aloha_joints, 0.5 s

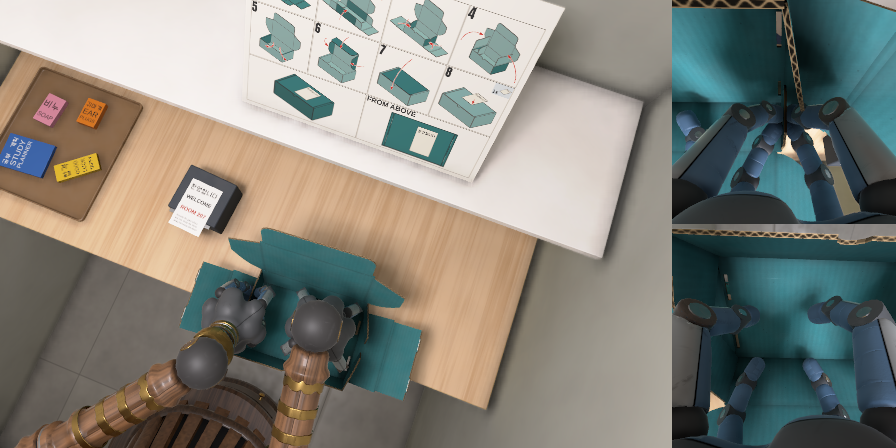R joints 41 7 -48 96 5 -101 -43, 577 -223 54, 0 0 -100, 64 77 0, 83, tips 0 -51 179, 52 -1 180, -1 51 180, -51 0 180. L joints -41 4 1 94 -20 -77 0, 588 -57 59, 47 4 -88, -68 66 -33, 7, tips 0 13 176, 11 -1 178, 0 -13 175, -10 1 178. Torso joints 564. Base. Camera 573 -261 1134, 21 8 -97, 35 -94 0
[-0.717, 0.063, 0.026, 1.637, -0.351, -1.350, 0.001, 0.03, 0.000, 0.013, 0.176, 0.011, -0.001, 0.178, 0.000, -0.013, 0.175, -0.010, 0.001, 0.178, 0.712, 0.124, -0.830, 1.678, 0.091, -1.759, -0.743, 0.42, 0.000, -0.051, 0.179, 0.052, -0.001, 0.180, -0.001, 0.051, 0.180, -0.051, 0.000, 0.180, 0.564, 0.000, 0.000, 0.000]

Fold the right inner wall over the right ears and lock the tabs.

[-0.677, 0.066, 0.053, 1.628, -0.326, -1.324, -0.084, 0.00, 0.000, 0.006, 0.172, -0.007, 0.007, 0.167, -0.002, -0.004, 0.170, 0.009, -0.004, 0.167, 0.825, 0.184, -0.749, 1.870, 0.349, -1.954, -0.783, 0.41, 0.000, -0.050, 0.178, 0.051, 0.000, 0.179, 0.000, 0.050, 0.179, -0.050, 0.000, 0.179, 0.564, 0.000, 0.000, 0.000]
